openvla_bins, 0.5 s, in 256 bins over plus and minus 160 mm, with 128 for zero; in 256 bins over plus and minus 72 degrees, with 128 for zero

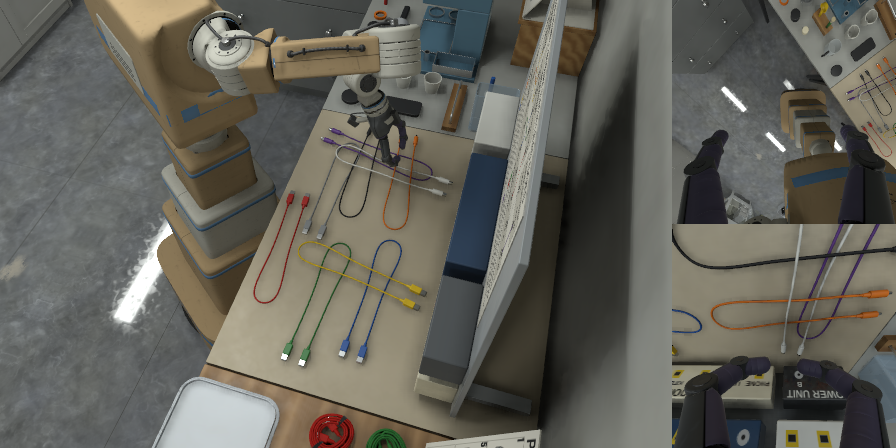R 159 -169 1405, 44 63 64, 35 -78 52, 27, tips 0 -22 130, 0 21 131. L -189 -803 1367, 3 57 82, 57 66 -48, 126, tips 0 75 146, 0 -74 147. Base. Camera 1177, -3 -57 -82

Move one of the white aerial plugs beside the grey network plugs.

167 147 135 130 119 128 55 128 128 128 128 128 128 128 128 128 128 128 128 255 128 128 128 128 128 128 128 128 128
